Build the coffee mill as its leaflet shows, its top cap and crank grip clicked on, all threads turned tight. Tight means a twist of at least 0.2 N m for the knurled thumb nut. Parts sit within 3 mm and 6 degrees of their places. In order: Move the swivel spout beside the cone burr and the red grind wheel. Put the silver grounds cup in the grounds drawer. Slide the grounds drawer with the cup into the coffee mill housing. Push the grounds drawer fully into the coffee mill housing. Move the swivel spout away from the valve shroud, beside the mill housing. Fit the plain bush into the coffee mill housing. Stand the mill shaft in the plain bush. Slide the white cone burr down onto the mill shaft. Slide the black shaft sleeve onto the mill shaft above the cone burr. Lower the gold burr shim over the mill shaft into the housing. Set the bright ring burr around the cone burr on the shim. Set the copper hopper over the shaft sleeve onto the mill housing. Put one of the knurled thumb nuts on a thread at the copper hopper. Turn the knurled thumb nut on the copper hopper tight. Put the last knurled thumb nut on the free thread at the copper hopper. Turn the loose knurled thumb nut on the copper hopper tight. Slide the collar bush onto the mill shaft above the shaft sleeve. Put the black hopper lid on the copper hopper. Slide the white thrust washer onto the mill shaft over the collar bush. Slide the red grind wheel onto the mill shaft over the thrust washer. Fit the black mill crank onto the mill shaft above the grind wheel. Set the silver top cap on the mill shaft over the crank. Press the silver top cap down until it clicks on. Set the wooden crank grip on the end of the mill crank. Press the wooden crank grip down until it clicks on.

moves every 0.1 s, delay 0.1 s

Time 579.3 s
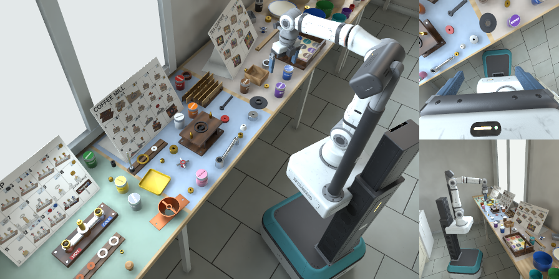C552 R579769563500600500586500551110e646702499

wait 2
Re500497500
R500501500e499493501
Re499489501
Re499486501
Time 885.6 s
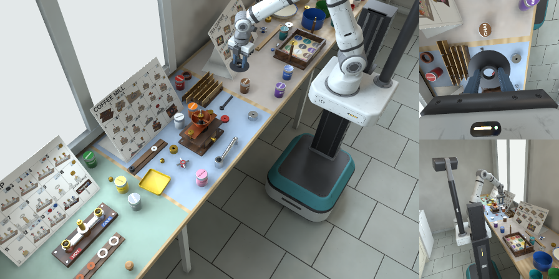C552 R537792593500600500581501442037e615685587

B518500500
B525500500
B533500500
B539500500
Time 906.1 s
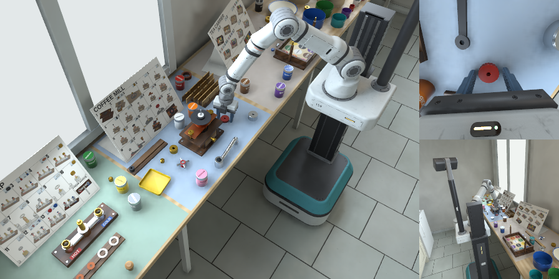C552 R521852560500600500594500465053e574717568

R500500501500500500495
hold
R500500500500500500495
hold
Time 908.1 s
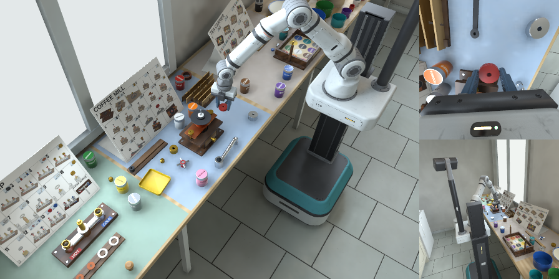C552 R517826557500600500594500465043e585704567

R473462478
R472464476
R471465476
R471467476
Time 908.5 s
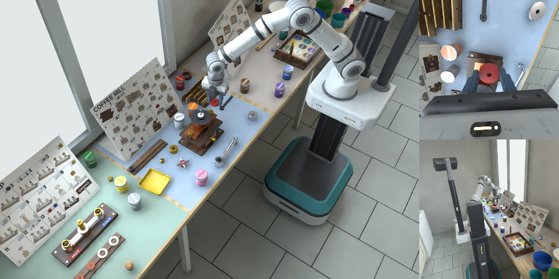C552 R505808547500600500594500465043e584705563

R473472477
R480486483
R488499490
R495504496
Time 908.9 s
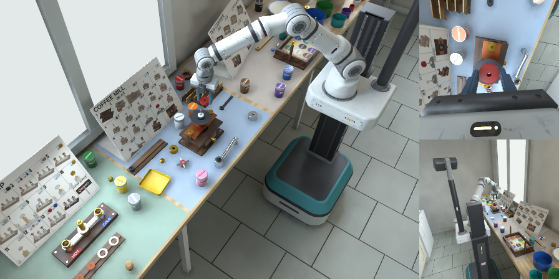C552 R496799539500600500594500465043e581709560

hold
hold
hold
R497501494
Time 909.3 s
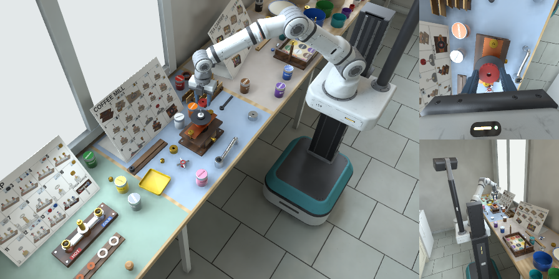C552 R495800538500600500594500465043e580711559

R495502487501499500500
R494504484
R494505486
R497507492
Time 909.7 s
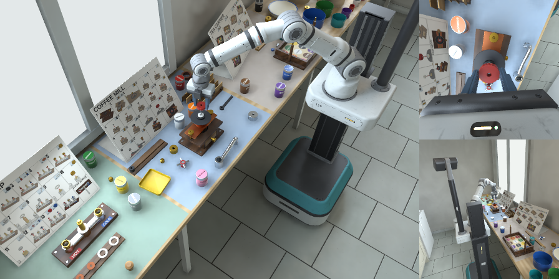C552 R493801532500600501594500465043e578715556

R499510497
R500512500
R500514500
R500514500
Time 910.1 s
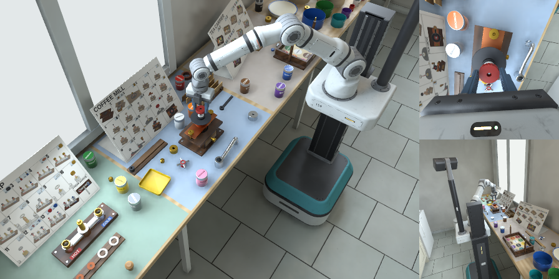C552 R492806532500600501594500465043e577717556

R500512500
R500510501
R500508501500500501511
R500505500
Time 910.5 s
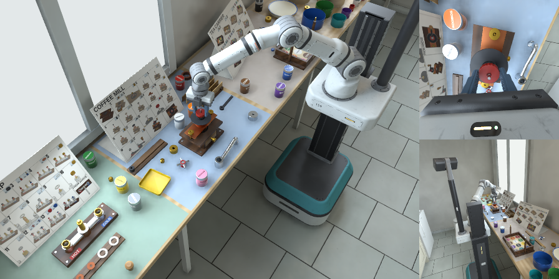C552 R492810532500600501594500465043e576718555

hold
hold
hold
hold
R500492501
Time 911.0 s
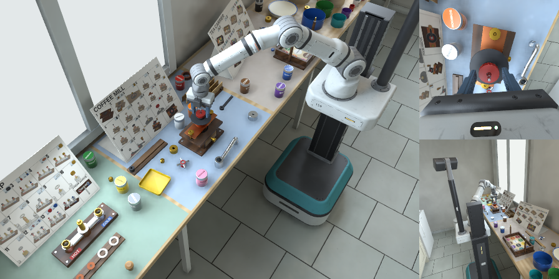C552 R492811532499600501594501465054e576718555

R501484502
R504474507500501499500
R509472515499502499495
R515488527499504500500
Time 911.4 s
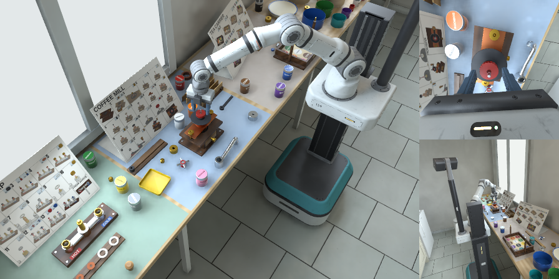C552 R493804533500600501594500465054e579713557

R521510537500505500500
R523525541500505499495
R523529541500505500500
R523529541500506500495
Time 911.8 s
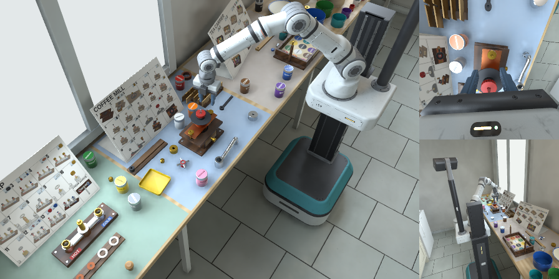C552 R501808548500600500591500459044e583707565

R523528541500506500500
R522528541500505500500
R522528540501505500500
R522530538501505500500
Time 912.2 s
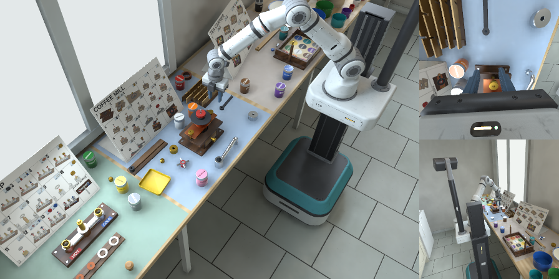C552 R511820565500600499587500452039e584705573

R519531533500504500500
R512527522500503499500
R506520511
R502511503
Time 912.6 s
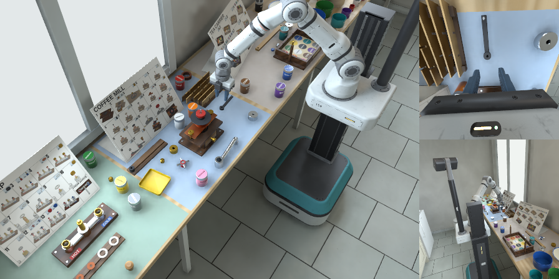C552 R517831576500600500585500447039e582706577

hold
hold
hold
hold
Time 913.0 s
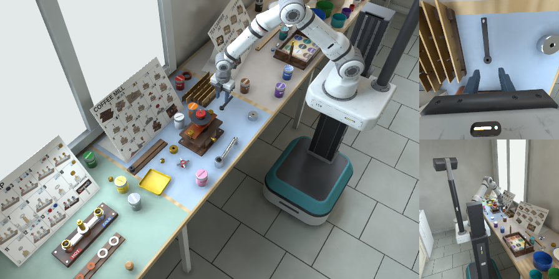C552 R517833577500600500585500447039e581708578

hold
R500506502
R501514503500500501500
R501526505
R500533504
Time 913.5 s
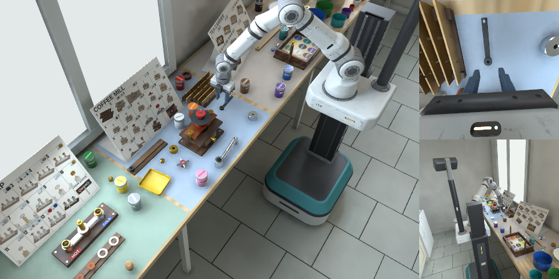C552 R517837578500600500585500447039e580709578

R500533503500501500500
R500528501
R500520500
R500513500
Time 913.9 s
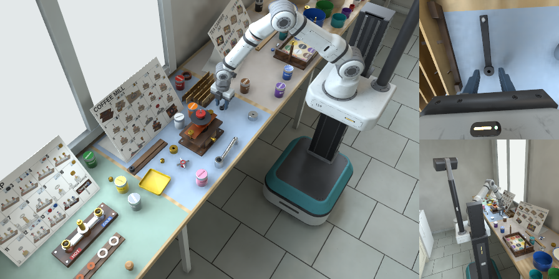C552 R517850579500600500584500446039e574717579

R499506500
hold
hold
R501499500500500500461
hold
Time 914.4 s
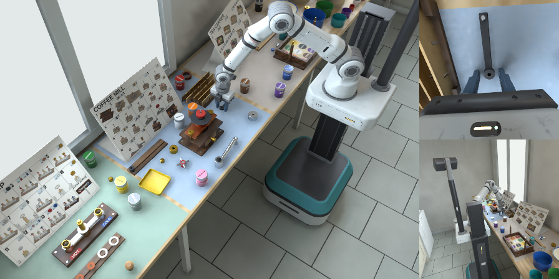C552 R517852579500600500584500446039e572719579

R500500500
hold
hold
hold
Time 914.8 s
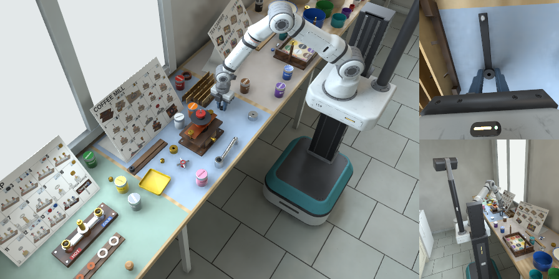C552 R517852579500600500584500446023e572719579

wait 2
R500493500
R500484500
R500469499
R499458498
R497452493
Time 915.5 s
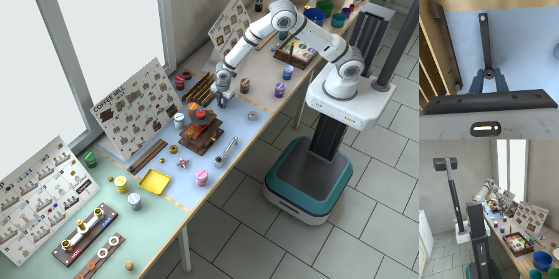C552 R517844579499600500584501446023e577712579

R494452487
R489455478
R485459471500501500500
R482464466
